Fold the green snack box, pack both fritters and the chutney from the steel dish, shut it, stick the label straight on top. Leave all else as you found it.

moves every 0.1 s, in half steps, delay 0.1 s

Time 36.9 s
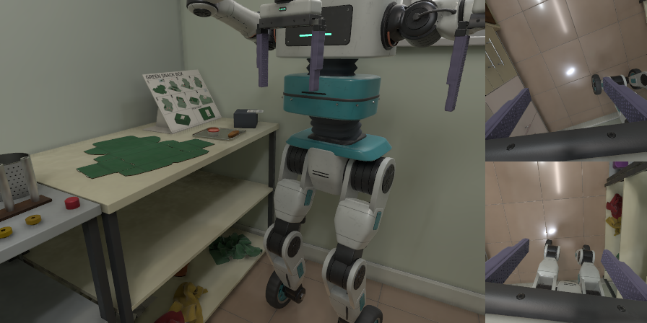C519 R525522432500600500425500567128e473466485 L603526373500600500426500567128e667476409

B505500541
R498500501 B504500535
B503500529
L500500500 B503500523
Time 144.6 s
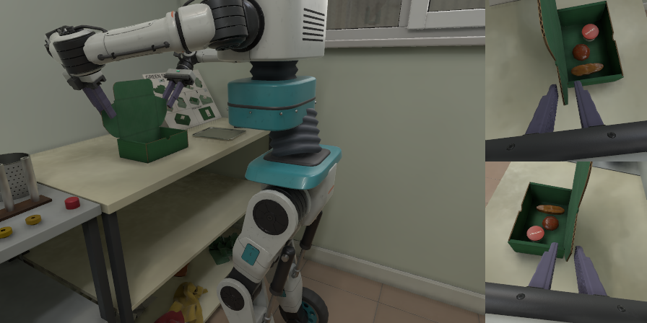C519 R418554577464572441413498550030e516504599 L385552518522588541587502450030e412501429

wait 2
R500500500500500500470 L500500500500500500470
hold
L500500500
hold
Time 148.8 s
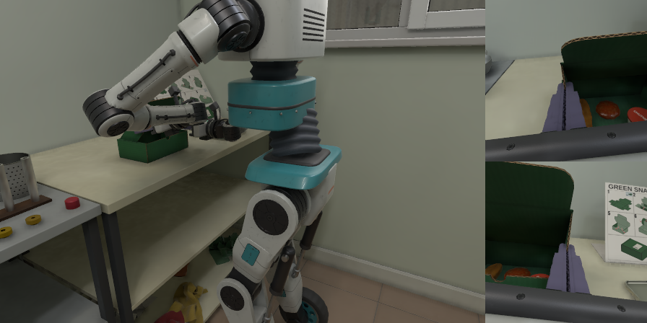C519 R432568555416501553553504584002e531547578 L407565515416529545546496589002e426532421

hold
L501498502500500500540
L501498502500500500540
L499498503500502500540
L498500501500502500540
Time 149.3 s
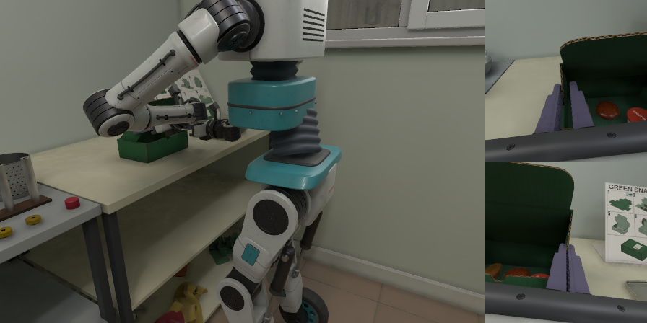C519 R432568555415501553553504585002e531547577 L407564515416529545546496588025e426532421

R498504501499500498500 L499500498500500500521
hold
hold
hold
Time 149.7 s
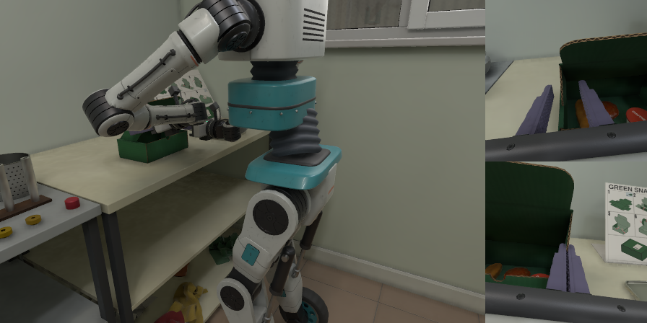C519 R432568555415501553553504585002e531547577 L407564515416529546547496588056e426532420

hold
hold
L515494490
L543484474499498498500e505506497
L535486452493504497500e496488469
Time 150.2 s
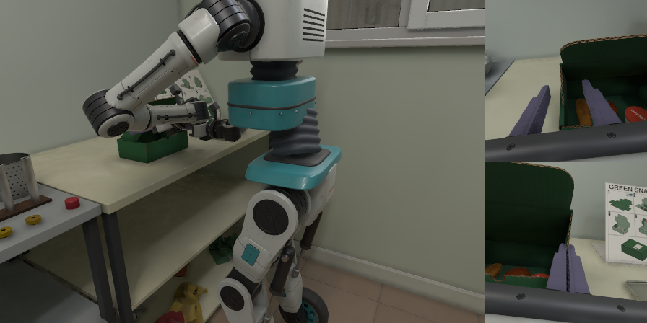C519 R432568555415501553553504585002e531547577 L410563513416529546547496588057e426532420

L494496434485516496500e482450413
L461500439477524494500e477420390
L453494462474526493500e482412409
L454484490474526493500
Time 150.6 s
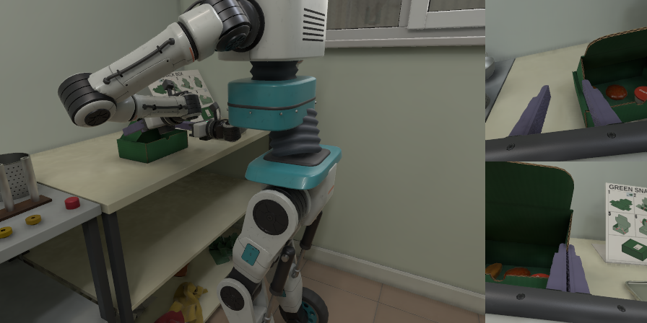C519 R431568555415501553553504585002e531547577 L408562501424539551558505582057e423523405

L456476510474526493500
L457474519474526493500
L460474520474526493500
L465474519474526493500
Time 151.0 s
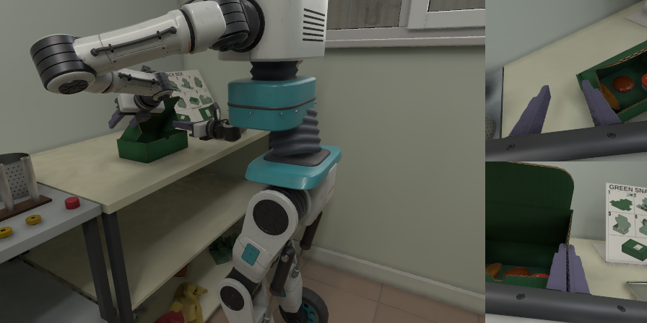C519 R431568555415501553553504585002e531547577 L398556503437553557573517566057e420506395

L471474517474524493500
L482474517474524493500
L495474518474526493500e487442516
L502474518474526493500
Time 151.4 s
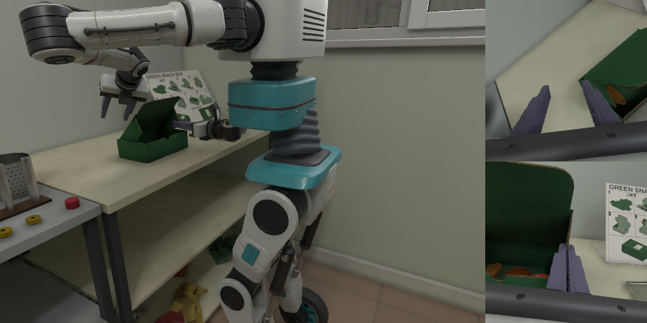C519 R431568555415501553553504585002e531547577 L393550507451567556585524546057e418494395

L508474516474526493500
L513476515474526493500
L516474516474526493500
L518476517474526493500
